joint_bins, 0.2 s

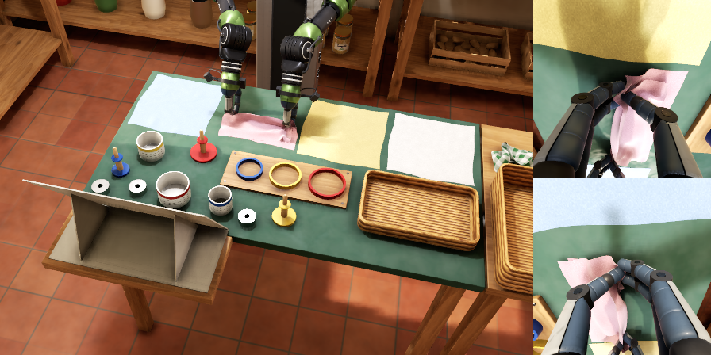R joints -26 -9 91 -23 -48 -143, 434 -80 24, -1 0 -100, -100 0 1, 0, tips 0 -5 144, 12 3 146, -12 6 146. L joints -22 -9 91 -19 -46 -150, 446 104 24, 0 0 -100, 100 0 0, 0, tips 0 6 145, 12 -4 147, -12 -5 147. Torso joints 816. Base. Camera 1642 294 1187, -63 -13 -76, -23 97 1

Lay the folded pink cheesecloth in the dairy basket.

129 128 133 129 125 125 0 128 128 128 128 128 128 128 128 128 128 127 134 128 123 127 0 128 128 128 128 128 128 128 128 128 128 128 128 128
